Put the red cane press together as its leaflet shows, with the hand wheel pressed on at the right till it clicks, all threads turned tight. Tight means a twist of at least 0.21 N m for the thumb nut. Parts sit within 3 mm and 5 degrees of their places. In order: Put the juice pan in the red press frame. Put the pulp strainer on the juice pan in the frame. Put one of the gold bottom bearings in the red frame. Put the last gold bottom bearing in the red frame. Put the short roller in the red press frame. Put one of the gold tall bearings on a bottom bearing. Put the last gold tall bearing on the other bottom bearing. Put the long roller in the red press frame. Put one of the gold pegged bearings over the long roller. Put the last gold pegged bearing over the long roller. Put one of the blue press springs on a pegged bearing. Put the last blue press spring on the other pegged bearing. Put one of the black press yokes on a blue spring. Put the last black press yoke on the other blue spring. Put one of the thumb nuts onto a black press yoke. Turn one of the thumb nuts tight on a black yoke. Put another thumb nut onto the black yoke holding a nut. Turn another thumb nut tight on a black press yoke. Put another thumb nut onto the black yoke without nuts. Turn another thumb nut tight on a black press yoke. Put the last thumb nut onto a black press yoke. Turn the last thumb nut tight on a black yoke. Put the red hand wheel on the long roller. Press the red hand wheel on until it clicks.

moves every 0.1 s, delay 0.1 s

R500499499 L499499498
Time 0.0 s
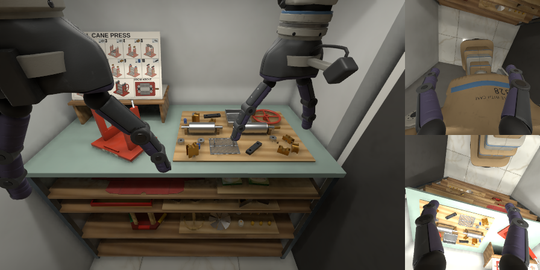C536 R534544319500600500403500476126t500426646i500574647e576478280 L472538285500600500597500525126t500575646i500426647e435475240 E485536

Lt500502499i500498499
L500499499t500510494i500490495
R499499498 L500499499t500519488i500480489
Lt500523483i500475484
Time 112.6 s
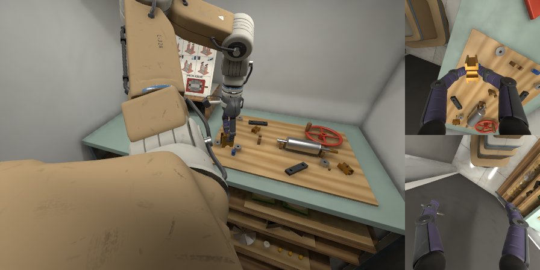C536 R588544188500600500484500599126t500426646i500574647e547478149 L523589372500600500487500599017t500516646i500483646e474498354 E580536

B501501501
B506507509
B514517523
B523528537
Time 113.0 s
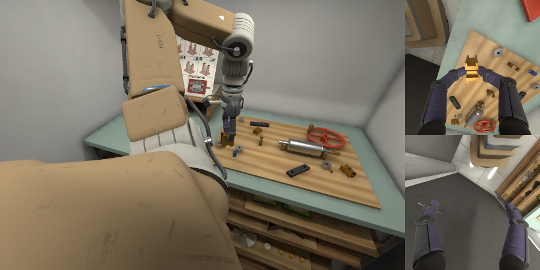C536 R588544188500600500484500599126t500426646i500574647e547478150 L523588372500600500487500599017t500516646i500483646e475498355 E580536

B530537547
B535543554
B534542555
B531539551
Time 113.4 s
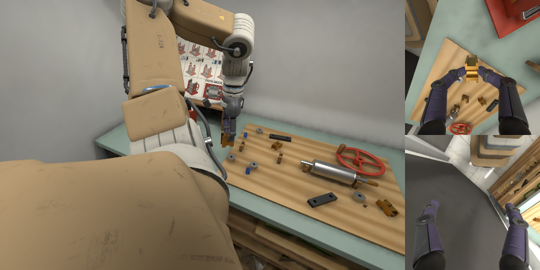C536 R589545189500600500484500599126t500426646i500574647e543478146 L523589372499600500487500599017t500516646i500483646e476498352 E580536

B525530539
B517519525
hold
hold
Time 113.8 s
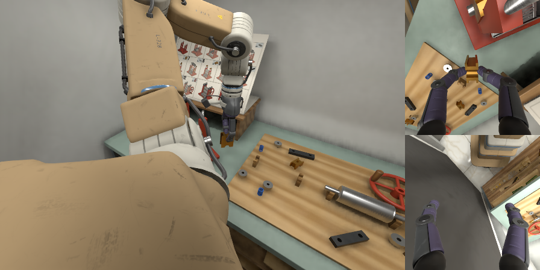C537 R588544187500600500484500599126t500426646i500574647e545478146 L522589371500600500487500599017t500516646i500483646e473498352 E580536

hold
hold
hold
hold
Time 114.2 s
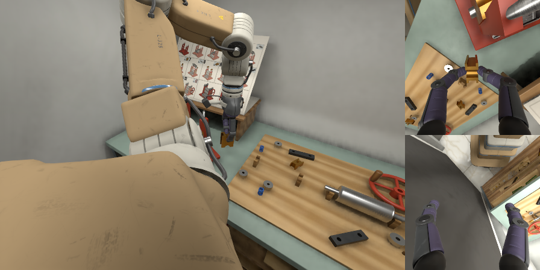C536 R588544188500600500484500599126t500426646i500574647e547478149 L523589372500600500487500599017t500516646i500483646e474498354 E580536

L499497498
hold
hold
hold
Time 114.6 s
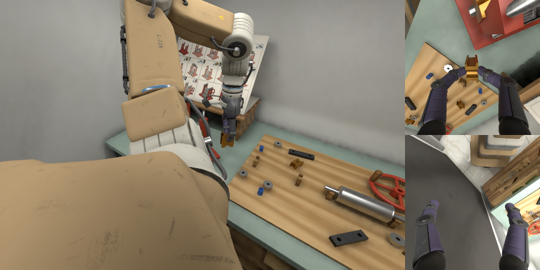C536 R588544188500600500484500599126t500426646i500574647e547478149 L523589372500600500487500599017t500516646i500483646e474498354 E580536

L497488501500498500500
L494477504500496500500
L492467514500495499500
L491462526500494500500
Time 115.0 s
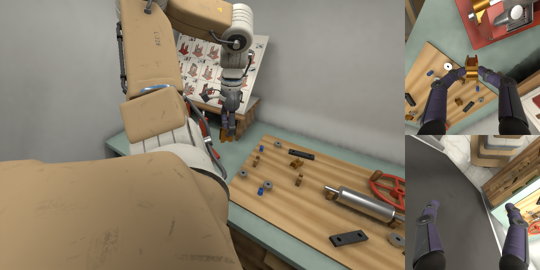C536 R588544188500600500484500599126t500426646i500574647e547478149 L522583374500600500483500599017t500516646i500483646e473496352 E580536

L491460533500493500500
L491462533501493500500
L487462532501493500500
L482464530500493501500
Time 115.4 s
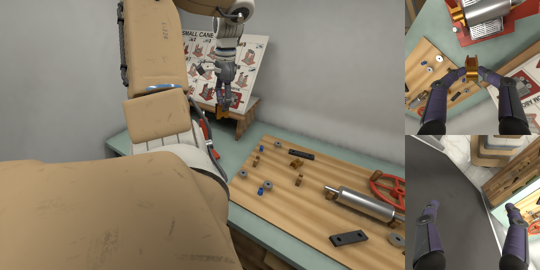C536 R588544188500600500484500599126t500426646i500574647e547478149 L519568386500600500474501597017t500516646i500483646e478490347 E580536

L474468527501494501500
L466473524501494500500
L457480518501493500500
L452488512501493501500
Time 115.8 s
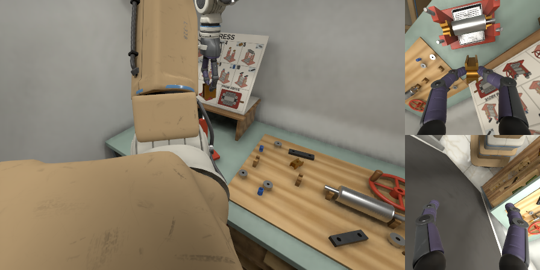C536 R588544188500600500484500599126t500426646i500574647e547478149 L508556399500600499465501594017t500516646i500483646e487486345 E580536

L449494507501493501500
L452499504500493500500
L461510502500495500500
L472519501500497501500
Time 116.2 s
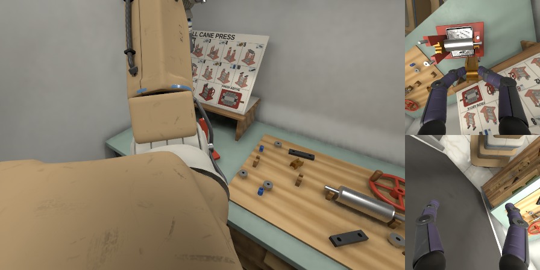C536 R588544188500600500484500599126t500426646i500574647e547478149 L487553403501600499455501589017t500516646i500483646e483487345 E580536

L485522500500498501500
L494519499
L499510498
hold
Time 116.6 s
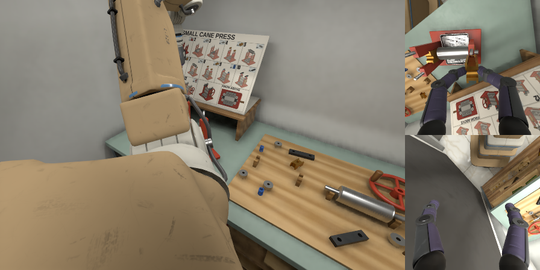C537 R589544188500600500484500599126t500426646i500574647e547478149 L480562404500600499452501588017t500516646i500483646e474491347 E580536

hold
hold
hold
L499499499
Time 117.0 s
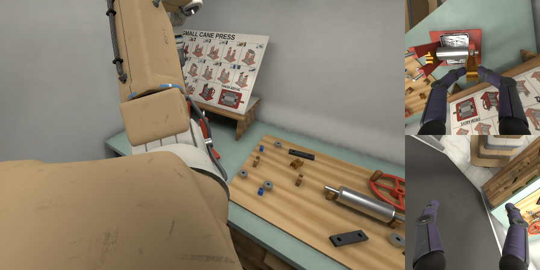C536 R588544188500600500484500599126t500426646i500574647e547478149 L480563404500600499452500588017t500516646i500483646e473491347 E580536

L498500498
L498500498
L499501498
L500502499
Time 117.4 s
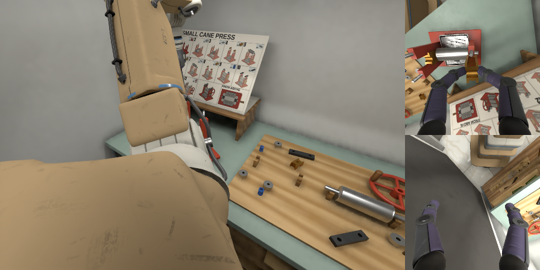C536 R588544188500600500484500599126t500426646i500574647e547478149 L479564404500600499452500588017t500516646i500483646e473491347 E580536

L499501499
L499501498
L499501498
hold
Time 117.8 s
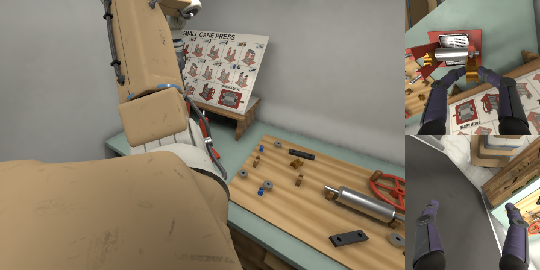C536 R588544188500600500484500599126t500426646i500574647e547478149 L480566404500600499452500588017t500516646i500483646e472492347 E580536

hold
hold
L499502499
L499506499
L499511499
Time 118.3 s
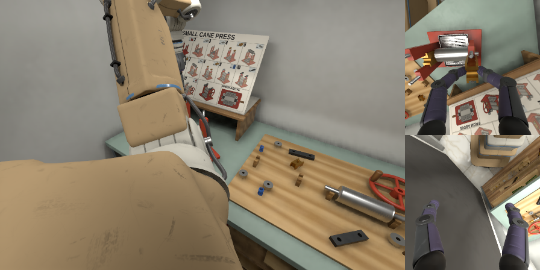C536 R588544188500600500484500599126t500426646i500574647e547478149 L480566404500600500452500588017t500516646i500483646e471492348 E580536

L499515499
L499520499
L499523499
L499525499
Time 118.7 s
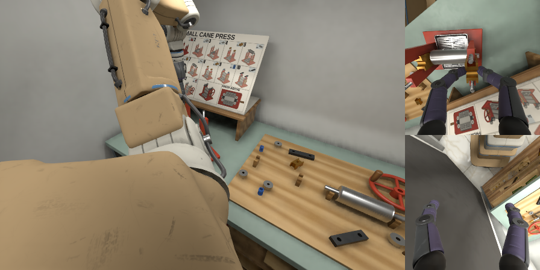C536 R588544188500600500484500599126t500426646i500574647e547478149 L480574404500600499452501588017t500516646i500483646e467496349 E580536

L500523498
L499517498
L499512498
L499506499
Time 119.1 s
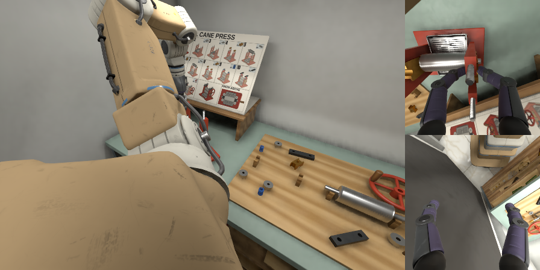C537 R588544188500600500484500599126t500426646i500574647e547478149 L480585404500600499452501588017t500516646i500483646e463501352 E580536

L500503499
hold
hold
L499499499t500488495i500518493
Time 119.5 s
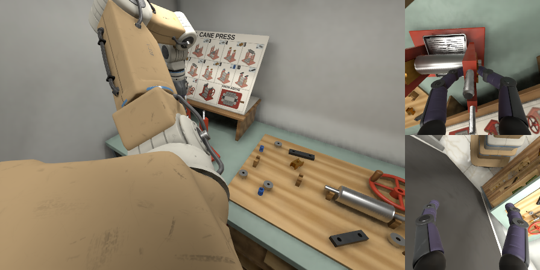C536 R589544188500600500484500599126t500426646i500574647e547478149 L480588404500600500452500588017t500516646i500483646e463503353 E580536

Lt500496498i500506498
Lt500501500i500499500
Lt500503500i500497500
Lt500505500i500495500
Lt500507500i500494500
L499498498i500496500
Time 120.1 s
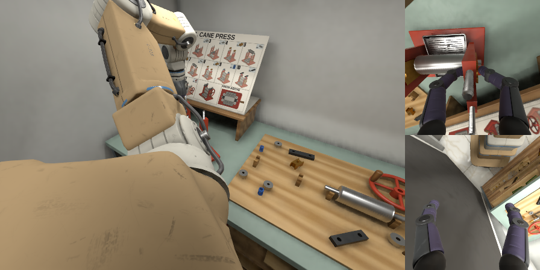C536 R588544188500600500484500599126t500426646i500574647e547478149 L480588404500600500452500588023t500519646i500480647e463503353 E580536

Lt500503500
L499496499
L499489499
L499479499
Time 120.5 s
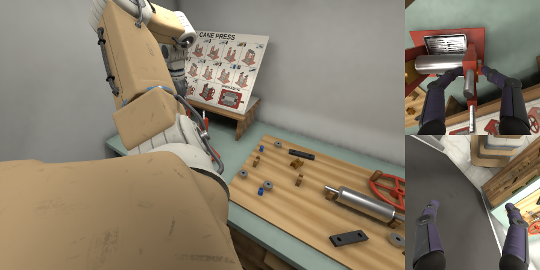C536 R589544188500600500484500599126t500426646i500574647e547478149 L480587404500600499452501588032t500525646i500476647e463503352 E580536

L499468498
L499460498
L500461499
L501467499t500506500i500494500
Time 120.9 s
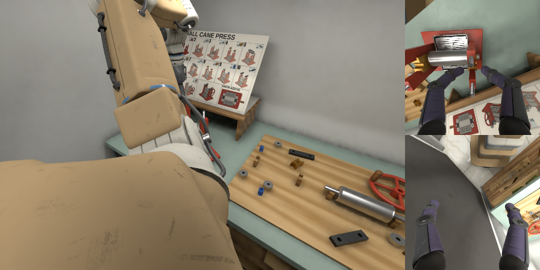C536 R589544188500600500484500599126t500426646i500574647e547478149 L479575404500600500452500588032t500525646i500476647e466496349 E580536

L502474499499500499500t500518500i500482500
L502480499t500529500i500471500
L501490498t500537500i500463500
L500496498t500529500i500467499
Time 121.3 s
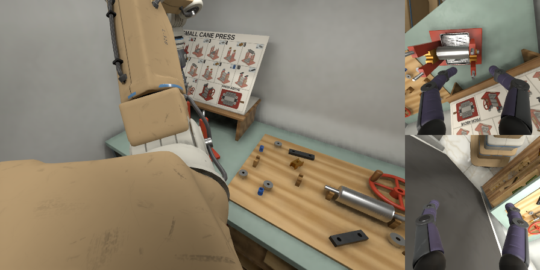C536 R588544188500600500484500599126t500426646i500574647e547478149 L481563404501600499452501588074t500546646i500456648e473491347 E580536

Lt500516500i500479499
Lt500509499
hold
B499499497
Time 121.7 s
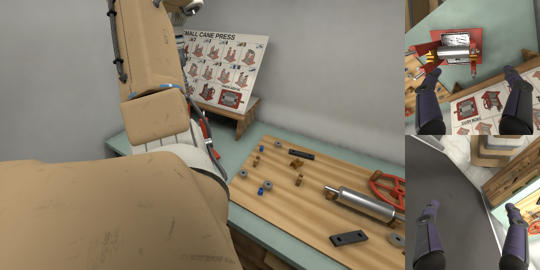C536 R588544188500600500484500599126t500426646i500574647e547478149 L481563404501600499452501588123t500569646i500430647e474491347 E580536

Lt500501500 B496497488
Lt500499500 B492493474
B488489460
B484485448
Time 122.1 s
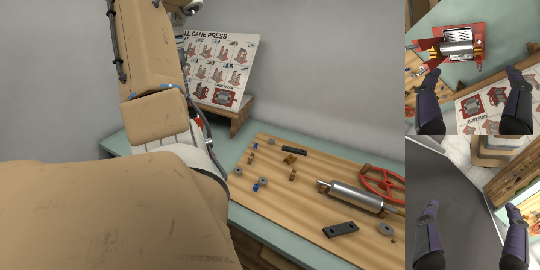C537 R588544188500600500484500599126t500426646i500574647e549478150 L481564403501600499452502588126t500572646i500429647e472491347 E580536

B481483439
B479481431
B478480429
B477480428
